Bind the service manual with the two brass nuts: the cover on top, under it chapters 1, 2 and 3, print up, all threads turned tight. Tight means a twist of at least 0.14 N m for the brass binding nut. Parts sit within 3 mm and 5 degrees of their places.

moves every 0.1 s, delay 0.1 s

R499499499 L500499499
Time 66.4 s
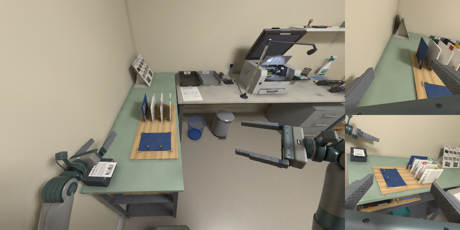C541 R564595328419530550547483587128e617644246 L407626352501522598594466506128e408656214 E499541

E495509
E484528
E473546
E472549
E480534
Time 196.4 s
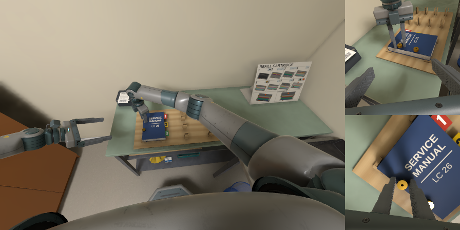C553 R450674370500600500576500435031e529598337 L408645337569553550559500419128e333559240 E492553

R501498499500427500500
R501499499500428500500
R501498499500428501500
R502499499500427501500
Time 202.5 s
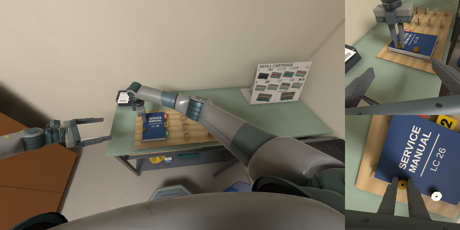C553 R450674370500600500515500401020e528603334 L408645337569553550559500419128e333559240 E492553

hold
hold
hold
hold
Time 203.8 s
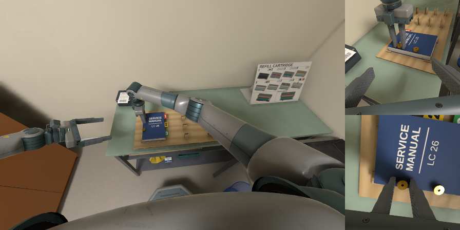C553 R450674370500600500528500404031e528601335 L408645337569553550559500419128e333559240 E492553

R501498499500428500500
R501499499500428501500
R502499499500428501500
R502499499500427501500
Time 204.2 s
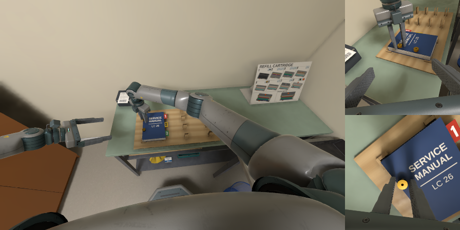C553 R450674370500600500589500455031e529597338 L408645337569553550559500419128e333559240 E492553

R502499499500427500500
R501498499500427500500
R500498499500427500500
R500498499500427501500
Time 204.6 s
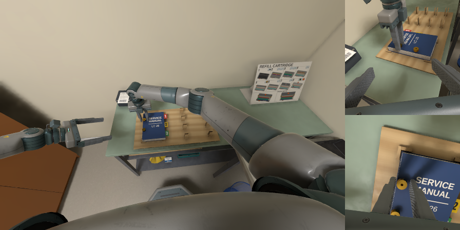C553 R450674370500600500593500536031e529592340 L408645337569553550559500419128e333559240 E492553

R501499499500427501500
R502499499500428501500
R501499499500428501500
R501499499500427500500
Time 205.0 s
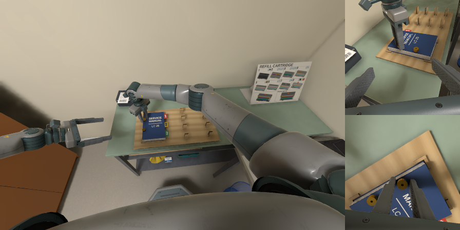C553 R450674370500600500545500589031e529590341 L408645337569553550559500419128e333559240 E492553

R501498499501427500500
R501498499501427500500
R501499498500427500500
R501499499500427500500
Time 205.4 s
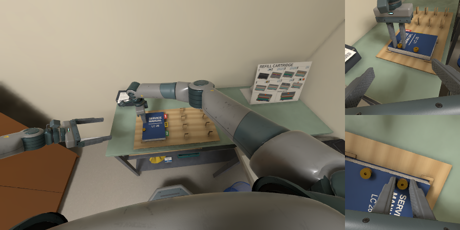C553 R450674370500600500455500589031e529586342 L408645337569553550559500419128e333559240 E492553

R501499499500427500500e495496500
R501499499500428500500
R501499499500428500500
R502499499500428500500
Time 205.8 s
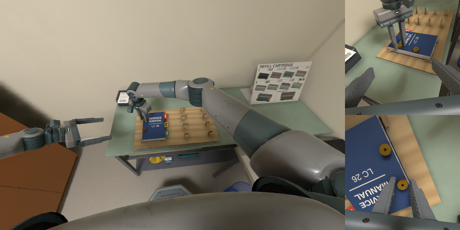C553 R450674370500600500404500527031e528584343 L408645337569553550559500419128e333559240 E492553

R502498499500427500500
R502498499500428500500
R501498500500433500500
R501499499500443501500
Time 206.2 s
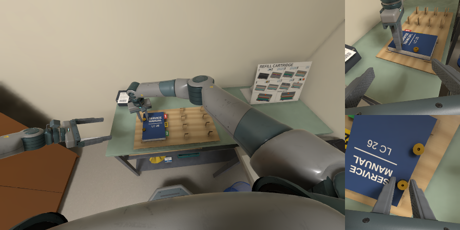C553 R450674370500600500410500456031e528582343 L408645337569553550559500419128e333559240 E492553

R501499499500462500500
R502499499500480500500
R501499499
hold
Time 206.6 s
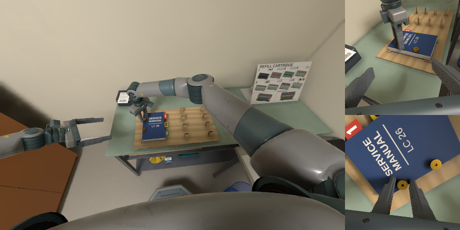C553 R450674370500600500444500417031e527581344 L408645337569553550559500419128e333559240 E492553

hold
hold
R501499499500500500483
hold
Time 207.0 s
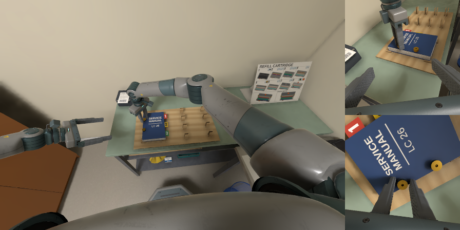C553 R450674370500600500445500416020e527581343 L408645337569553550559500419128e333559240 E492553

hold
hold
R501499499500512500493
R501499499500535500504
R501499499500555500500
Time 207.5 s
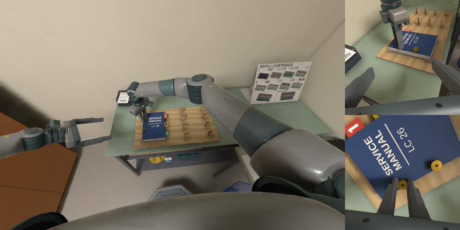C553 R450674370500600500440500420020e527581343 L408645337569553550559500419128e333559240 E492553

R501499499500567500500
R502499499500571500500
R502499499500573500500e499510497
R502499499500573500500
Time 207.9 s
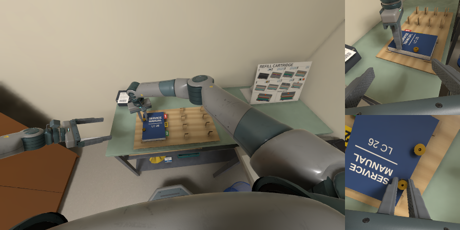C553 R450674370500600500402500482020e528583343 L408645337569553550559500419128e333559240 E492553

R502499499500573500500
R502499499500573500500
R501499499500573500500
R501499499499573500500
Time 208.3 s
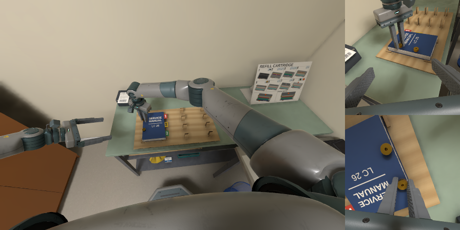C553 R450674370500600500421500561020e529586342 L408645337569553550559500419128e333559240 E492553

R502499499499573500500
R502499499499573500500
R502499499500573500500
R502499499500573500500
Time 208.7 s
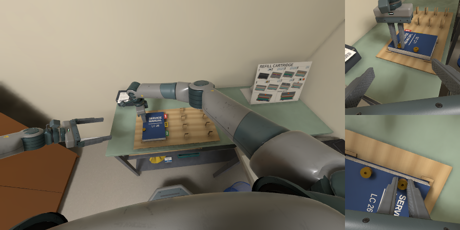C553 R450674370500600500492500600020e529588342 L408645337569553550559500419128e333559240 E492553

R502499499500573500500
R502499499499573500500e497512494
R502499499499572500500
R502499499499572500500
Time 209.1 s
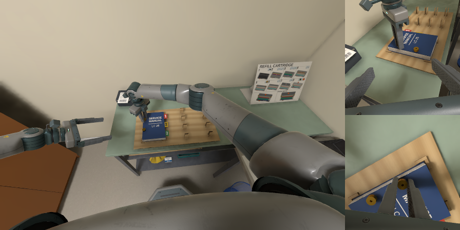C553 R450674370500600500568500573020e529592340 L408645337569553550559500419128e333559240 E492553

R502499499500573500500
R502499499500573500500
R501499499500573500500
R501499499500573500500
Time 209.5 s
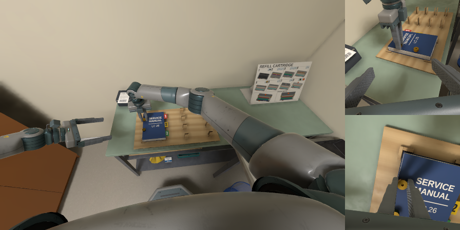C553 R450674370500600500600500499020e529595339 L408645337569553550559500419128e333559240 E492553

R501499499500573500500
R501499499499573500500e493515490
R501499499499573500500
R501499499499569500500
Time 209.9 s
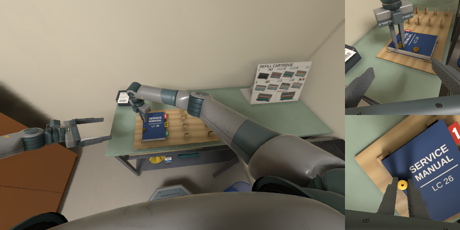C553 R450674370500600500574500432020e529598337 L408645337569553550559500419128e333559240 E492553

R502499499500563500500
R502499499500548500500
R501499499500529500500
R501499499500513500500
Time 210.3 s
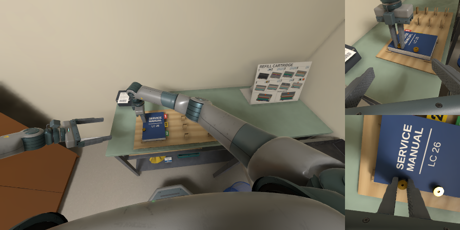C553 R450675370500600500505500400020e528603334 L408645337569553550559500419128e333559240 E492553

hold
hold
hold
R501499499500500500511
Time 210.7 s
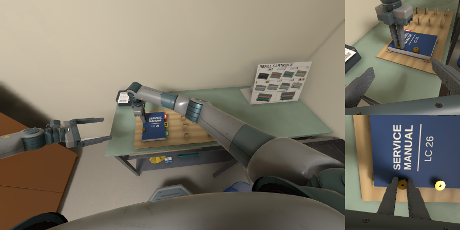C553 R450675370500600500498500400020e527603334 L408645337569553550559500419128e333559241 E492553

hold
hold
hold
R501498499500496500500
R501498499500477500500
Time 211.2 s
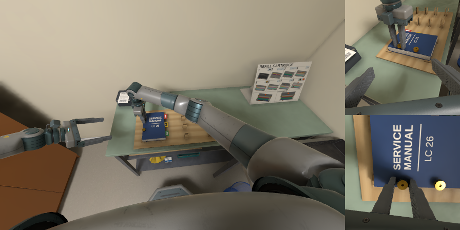C553 R450675370500600500498500400031e527603334 L408645337569553550559500419128e333559240 E492553

R501498499500454500500
R502499499500437500500
R502499499500430501500
R502499499500428501500
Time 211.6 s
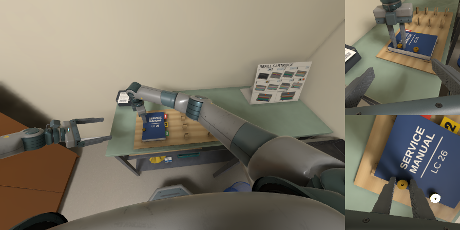C553 R450674370500600500555500417031e528600336 L408645337569553550559500419128e333559240 E492553

R501499499500428501500
R501498499501428500500
R501498499500427500500
R501498499500427500500
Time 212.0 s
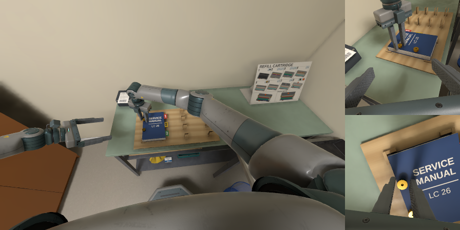C553 R450675370500600500597500474031e529597338 L408645337569553550559500419128e333559240 E492553

R501499499500427500500
R501499499500427501500
R501499499500427501500
R502499499500428501500
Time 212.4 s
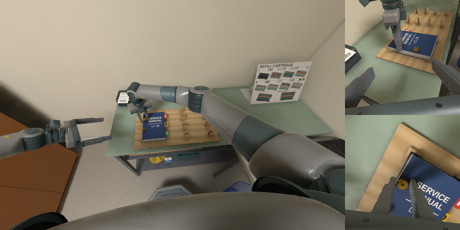C553 R450675370500600500577500563031e529591340 L408645337569553550559500419128e333559240 E492553

R501498499500428500500
R501498499500428500500
R501499499500427500500
R501499499500427501500
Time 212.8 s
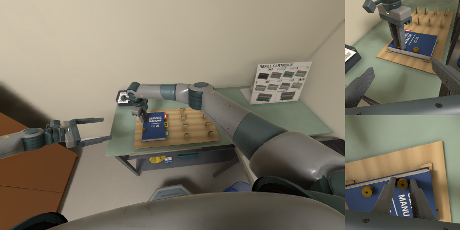C553 R450675370500600500506500600031e528588342 L408645337569553550559500419128e333559240 E492553

R501499499500427501500
R502499499500427501500
R501498499501427500500
R501498499501427500500
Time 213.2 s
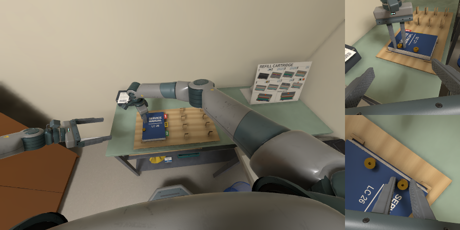C553 R450675370500600500430500571031e528585343 L408645337569553550559500419128e333559240 E492553

R501498499500427500500
R501499499500427500500
R501499499500429500500
R501499499500438500500
